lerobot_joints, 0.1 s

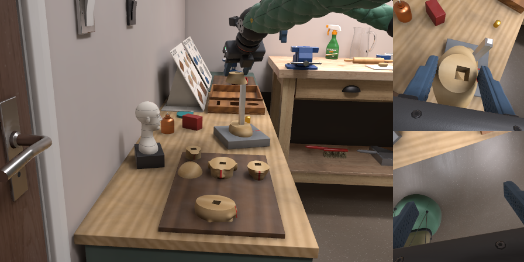R joints 145 72 -125 92 -74 107 -162, 676 -642 1095, 0 0 -100, 0 -100 0, 110. L joints 121 10 -114 86 130 -31 172, 835 -269 1019, 24 -67 -71, -93 -36 3, 52. Torso joints 457. Camera 785 936 1207, 13 -94 -30, -99 -15 1
{"right_j1.pos": 144.7, "right_j2.pos": 71.6, "right_j3.pos": -125.2, "right_j4.pos": 92.1, "right_j5.pos": -74.1, "right_j6.pos": 106.6, "right_j7.pos": -162.3, "right_grip.pos": 100, "left_j1.pos": 120.8, "left_j2.pos": 10.4, "left_j3.pos": -114.3, "left_j4.pos": 85.7, "left_j5.pos": 129.7, "left_j6.pos": -31.5, "left_j7.pos": 172.3, "left_grip.pos": 47, "t1.pos": 457.4}

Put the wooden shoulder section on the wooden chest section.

{"right_j1.pos": 144.7, "right_j2.pos": 71.6, "right_j3.pos": -125.2, "right_j4.pos": 92.1, "right_j5.pos": -74.0, "right_j6.pos": 106.6, "right_j7.pos": -162.2, "right_grip.pos": 100, "left_j1.pos": 122.2, "left_j2.pos": 8.5, "left_j3.pos": -115.7, "left_j4.pos": 85.0, "left_j5.pos": 131.7, "left_j6.pos": -30.5, "left_j7.pos": 172.9, "left_grip.pos": 46, "t1.pos": 457.7}
